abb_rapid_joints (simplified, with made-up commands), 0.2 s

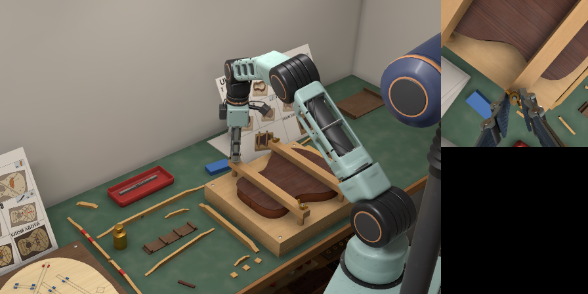R joints 21 50 -20 71 18 61 106, 548 -326 86, 1 1 -100, -52 86 1, 20. Torso joints 427. Base. Camera -154 1111 1216, 38 -73 -57, -88 -47 1
MoveAbsJ [21.1,50.3,-20.0,71.4,18.3,61.4,105.7], v10, fine, tool0;
g_MoveTo 20.0;
Set_torso [426.9];
Set_base [0.0,0.0,0.0];

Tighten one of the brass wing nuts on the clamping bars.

MoveAbsJ [21.0,50.4,-20.2,71.3,18.2,61.7,106.2], v10, fine, tool0;
g_MoveTo 35.2;
Set_base [-0.1,-0.1,0.0];
